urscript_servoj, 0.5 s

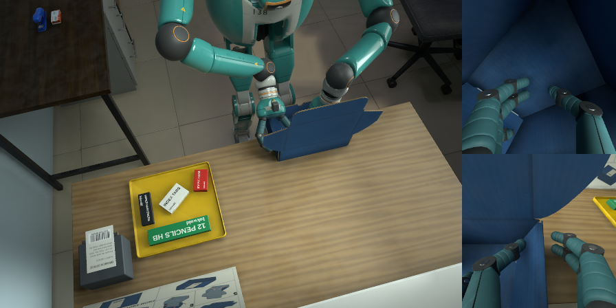R joints 85 37 -108 108 11 -78 -152, 530 -92 833, 84 -3 -54, 1 -100 8, 39, tips 0 -29 146, 12 27 147, -12 27 147. L joints 55 25 -44 85 52 -87 -78, 499 42 802, 12 -21 -97, 67 74 -7, 29, tips 0 23 145, 12 -24 147, -12 -23 147. Torso joints 481. Base. Camera 1038 -294 1774, -48 5 -88, 22 97 -6
servoj([1.4842, 0.6429, -1.8907, 1.8809, 0.1873, -1.3686, -2.6535]) # right
rq_move(175) # right
set_thumb([0.000, -0.029, 0.146]) # right
set_index([0.012, 0.027, 0.147]) # right
set_middle([-0.012, 0.027, 0.147]) # right
servoj([0.9639, 0.4372, -0.7611, 1.4842, 0.8994, -1.5178, -1.3690]) # left
rq_move(197) # left
set_thumb([0.000, 0.023, 0.145]) # left
set_index([0.012, -0.024, 0.147]) # left
set_middle([-0.012, -0.023, 0.147]) # left
set_torso([0.481])
set_base([0.000, 0.000, 0.0000])

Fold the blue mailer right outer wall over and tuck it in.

servoj([1.4891, 0.6475, -1.8884, 1.8740, 0.1944, -1.3601, -2.6581]) # right
rq_move(190) # right
set_thumb([0.000, -0.027, 0.146]) # right
set_index([0.012, 0.021, 0.147]) # right
set_middle([-0.012, 0.022, 0.147]) # right
servoj([0.9551, 0.4312, -0.7653, 1.4513, 0.8997, -1.4941, -1.3891]) # left
rq_move(171) # left
set_thumb([0.000, 0.036, 0.149]) # left
set_index([0.012, -0.023, 0.147]) # left
set_torso([0.480])
set_base([0.000, 0.000, -0.0001])
